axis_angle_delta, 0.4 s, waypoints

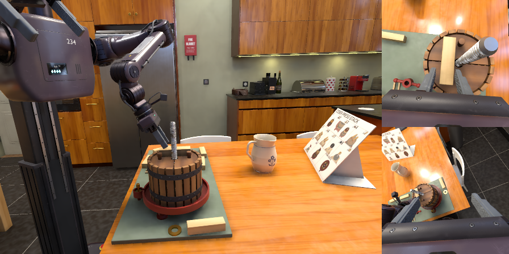R 442 -224 1352, 55 29 -78, 20 -96 -21, 110. L 460 104 1018, 43 22 -88, 46 -89 0, 40. Base. Camera 854 -511 1265, -41 88 -25, 91 41 -3

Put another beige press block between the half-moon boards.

right position: -0.1 0.0 0.0; rotation: -0.46 -0.89 -0.02 0.1
left position: -5.9 5.6 1.1; rotation: 0.00 0.07 1.00 5.8; gripper: 5.7
base: 0.0 0.0 0.0
